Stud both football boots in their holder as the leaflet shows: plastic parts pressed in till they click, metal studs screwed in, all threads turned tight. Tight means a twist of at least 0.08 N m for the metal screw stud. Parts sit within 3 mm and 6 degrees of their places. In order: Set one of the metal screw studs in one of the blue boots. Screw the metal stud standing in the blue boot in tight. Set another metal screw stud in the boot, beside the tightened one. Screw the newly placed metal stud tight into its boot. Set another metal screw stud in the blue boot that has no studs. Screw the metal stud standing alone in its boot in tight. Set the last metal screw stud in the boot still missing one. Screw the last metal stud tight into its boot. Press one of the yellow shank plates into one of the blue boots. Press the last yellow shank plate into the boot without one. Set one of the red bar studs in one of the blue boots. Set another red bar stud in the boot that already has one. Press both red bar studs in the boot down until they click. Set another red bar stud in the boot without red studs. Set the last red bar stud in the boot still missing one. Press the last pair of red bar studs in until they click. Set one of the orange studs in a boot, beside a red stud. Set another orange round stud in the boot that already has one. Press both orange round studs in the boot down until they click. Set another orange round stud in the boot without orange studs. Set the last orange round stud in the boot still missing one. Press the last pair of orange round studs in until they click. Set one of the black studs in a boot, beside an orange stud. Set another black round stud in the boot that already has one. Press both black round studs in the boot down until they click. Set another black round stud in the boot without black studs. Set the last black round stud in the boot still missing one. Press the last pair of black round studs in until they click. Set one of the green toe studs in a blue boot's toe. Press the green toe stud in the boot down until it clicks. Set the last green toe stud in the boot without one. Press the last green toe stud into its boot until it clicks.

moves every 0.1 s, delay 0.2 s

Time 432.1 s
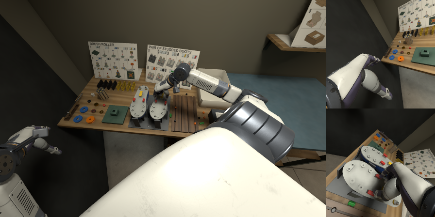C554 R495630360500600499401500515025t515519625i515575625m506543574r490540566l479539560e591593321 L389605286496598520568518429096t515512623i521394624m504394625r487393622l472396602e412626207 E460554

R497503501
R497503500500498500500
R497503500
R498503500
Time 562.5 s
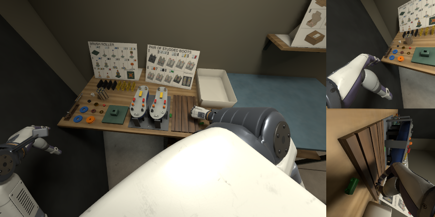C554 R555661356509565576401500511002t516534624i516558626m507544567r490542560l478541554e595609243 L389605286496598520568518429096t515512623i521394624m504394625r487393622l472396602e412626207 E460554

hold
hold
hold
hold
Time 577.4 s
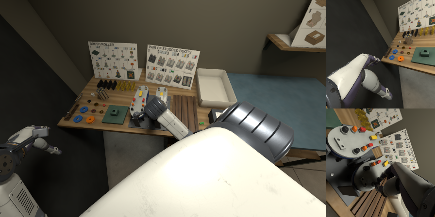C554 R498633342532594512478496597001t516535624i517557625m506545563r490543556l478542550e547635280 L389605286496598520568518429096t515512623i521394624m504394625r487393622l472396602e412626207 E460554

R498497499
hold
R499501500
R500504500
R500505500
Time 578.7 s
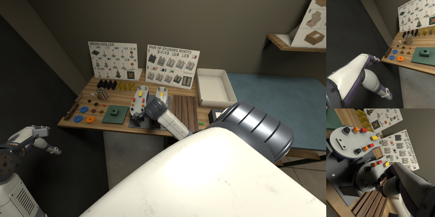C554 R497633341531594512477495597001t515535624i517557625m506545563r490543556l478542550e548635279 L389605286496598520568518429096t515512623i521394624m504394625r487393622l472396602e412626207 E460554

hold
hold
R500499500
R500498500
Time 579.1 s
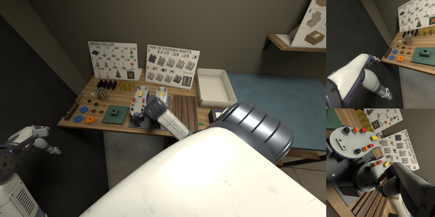C554 R497633341531594512477495597001t515535624i517557625m506545563r490543556l478542550e548635280 L389605286496598520568518429096t515512623i521394624m504394625r487393622l472396602e412626207 E460554

R500498500
hold
hold
hold
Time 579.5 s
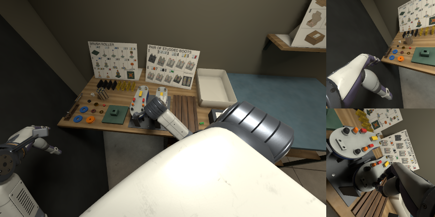C554 R497633341531594512477495597001t516535624i517557625m506545563r490543556l478542550e547635280 L389605286496598520568518429096t515512623i521394624m504394625r487393622l472396602e412626207 E460554

R502499500
R502498500501501500500
R502498500
hold
hold
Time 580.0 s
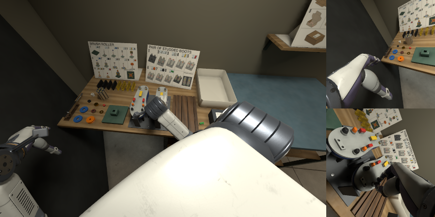C554 R498632341531594512478495597001t516535624i517557625m506545563r490543556l478542550e547635280 L389605286496598520568518429096t515512623i521394624m504394625r487393622l472396602e412626207 E460554

hold
R500501500
R500502500499499501500
R500503500
R500503500
R500503500
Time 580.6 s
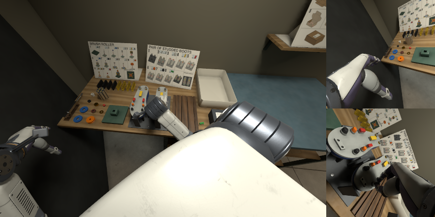C554 R498632341531594512478495597001t516535624i517557625m506545563r490543556l478542550e548635279 L389605286496598520568518429096t515512623i521394624m504394625r487393622l472396602e412626207 E460554

R500504500
hold
R500502500
hold
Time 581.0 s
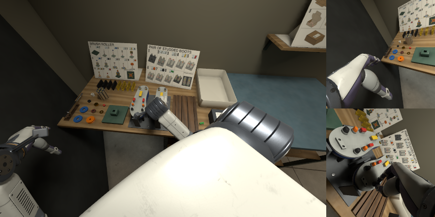C554 R498634341530595512477495597001t516535624i517557625m506545563r490543556l478542550e548635279 L389605286496598520568518429096t515512623i521394624m504394625r487393622l472396602e412626207 E460554

hold
Rt501504499i500495498
Rt499500500i500499500
Rt500498500i500502500
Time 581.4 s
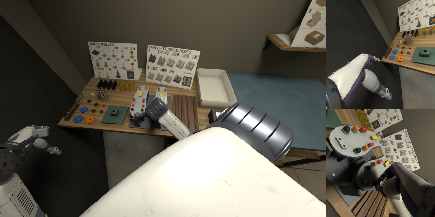C554 R498634341530595512477495597001t516535624i517557625m506545563r490543556l478542550e549635278 L389605286496598520568518429096t515512623i521394624m504394625r487393622l472396602e412626207 E460554

Rt500496500i500504500
Rt500489500i499512500m500500502r500499502l500499501
Rt500485500i499517500m500497504r500497503l501498505
Rt500489500i499513500m500500505r500499505l500498504
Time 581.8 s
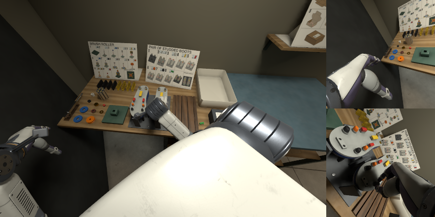C554 R498634341530595512477495597006t516532624i517560625m506545563r490543556l478542550e549635278 L389605286496598520568518429096t515512623i521394624m504394625r487393622l472396602e412626207 E460554

Rm500500506r500499503l501498506
Rm500500506r500501505
Rm500500505r500499505l501500504
Rm500500504l500500502
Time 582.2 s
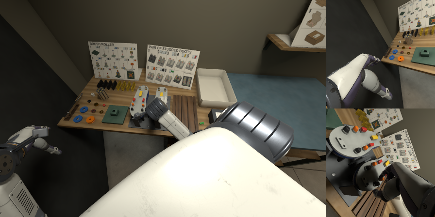C554 R498634341530595512477495597025t515519624i515575626m506544569r490541561l478539556e549635278 L389605286496598520568518429096t515512623i521394624m504394625r487393622l472396602e412626207 E460554

Rr500500502
R500497500r500500501
R499492501
R497489504500497501500
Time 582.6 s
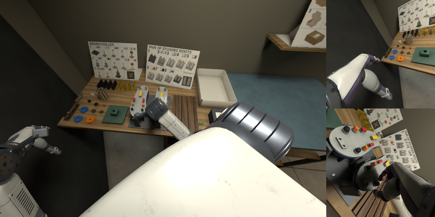C554 R498634341530595512477495597026t515519624i515575626m506544574r490540565l478539559e549635278 L389605286496598520568518429096t515512623i521394624m504394625r487393622l472396602e412626207 E460554

R495490507499493502500
R493492510499488503500
R491492512498484504500
R489490514497480505500
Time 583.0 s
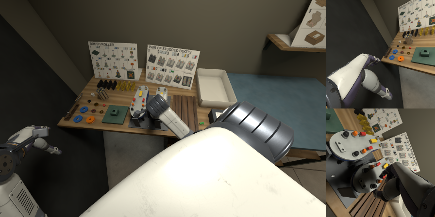C554 R496630344527595513469495595026t515519624i515575626m506544574r490540566l478539559e548635282 L389605286496598520568518429096t515512623i521394624m504394625r487393622l472396602e412626207 E460554

R487489515496476505500
R487489513495472506500
R489490510494468506500
R493492504493466506500
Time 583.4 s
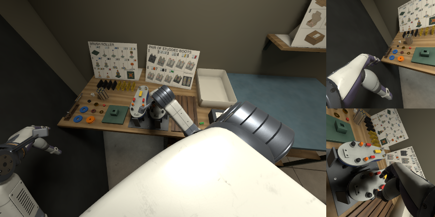C554 R491627349518597515446497584026t516519624i515575626m506544574r490540566l478539559e549633287 L389605286496598520568518429096t515512623i521394624m504394625r487393622l472396602e412626207 E460554

R497494498492464505500
R501499491491465505500
R504504485490465503500
R506511483491470502500
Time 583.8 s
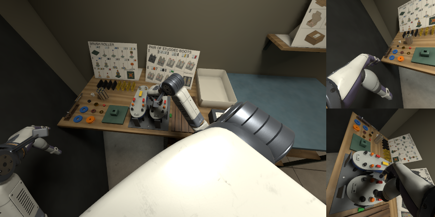C554 R488624349505599511414499551026t516519624i515575626m506544574r490540566l478539559e554630295 L389605286496598520568518429096t515512623i521394624m504394625r487393622l472396602e412626207 E460554

R506516486493478501500
R504515491495487501500
R502509496
R500503499499498500500
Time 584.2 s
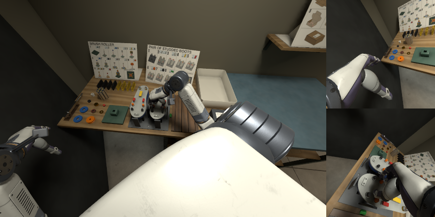C554 R490628343500600501402500518026t516519624i515575626m506544574r490540566l478539559e561628297 L389605286496598520568518429096t515512623i521394624m504394625r487393622l472396602e412626207 E460554

hold
R500500500
hold
R501503501500499500500
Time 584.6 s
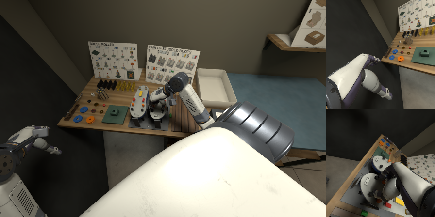C554 R490629343500600500401500514026t516519624i515575626m506544574r490540566l478539559e562628297 L389605286496598520568518429096t515512623i521394624m504394625r487393622l472396602e412626207 E460554

R501506501
R500510501500499500500
R500510500
R500510500
R501512500t499500500
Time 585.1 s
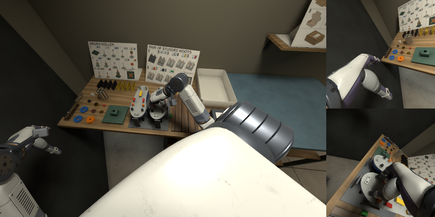C554 R490631343500600500401500513026t516519624i515575626m506544574r490540566l478539559e563628296 L389605286496598520568518429096t515512623i521394624m504394625r487393622l472396602e412626207 E460554

R500512500
Ri500501500
R500512501t500500501
Re499503494
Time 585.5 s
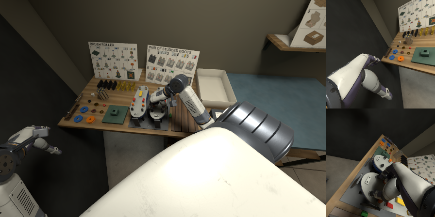C554 R490632344499600501401499513026t515518624i515574625m506544574r490540566l478539559e563628296 L389605286496598520568518429096t515512623i521394624m504394625r487393622l472396602e412626208 E460554

hold
Rt500501501i499502501
Ri499503501
R501513501
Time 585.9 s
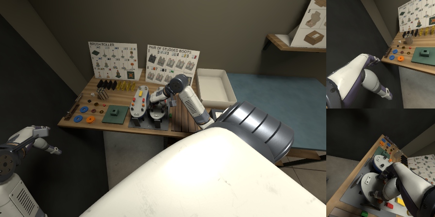C554 R490632344499600501401499513026t515518624i515574625m506544574r490540566l478539559e563628296 L389605286496598520568518429096t515512623i521394624m504394625r487393622l472396602e411626208 E460554

R501515501499500498500i500503501
R500518501i500503501
R500519501499500498500
R500520502499500498500t501501500i500503501
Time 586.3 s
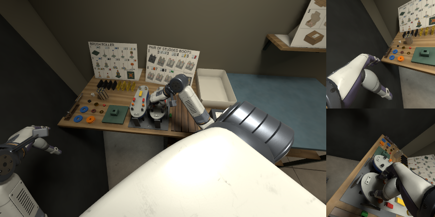C554 R490632344499600501401499513025t515519625i515574625m506544574r490540566l478539559e562628296 L389605286496598520568518429096t515512623i521394624m504394625r487393622l472396602e411626208 E460554

R501520502498499497500i500504501
R501520502498500496500
R501520502498500496500t501502499
R501517501498500497500
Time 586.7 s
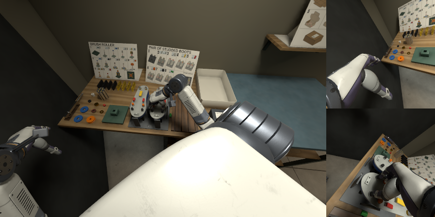C554 R490632344500600502401500513026t515518625i515574625m506544574r490540566l478539559e562628297 L389605287496598521568518429096t515512623i521394624m504394625r487393622l472396602e411626208 E460554

R502512501499500500500i500505501
R502507501499500501500
R502501501
R500496501i500504501
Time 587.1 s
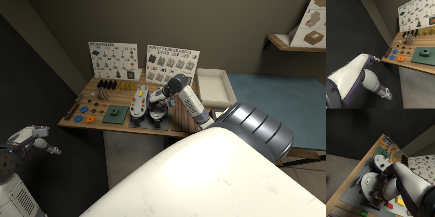C554 R490632344500600501401500513026t515518624i515575625m506544574r490540566l478539559e562628297 L389605286496598520568518429096t515512623i521394624m504394625r487393622l472396602e411626208 E460554

R499490501t501500501
R499488500t500499501i500499500
Ri500497499
Ri500496499
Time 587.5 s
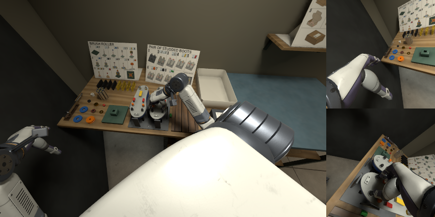C554 R490629343500600501401500513027t516519624i515579626m506544574r490540566l478539559e563627297 L389605286496598520568518429096t515512623i521394624m504394625r487393622l472396602e412626207 E460554

hold
hold
R508492502499506500500t499501500
R517486505499513500500i500499500e511496499
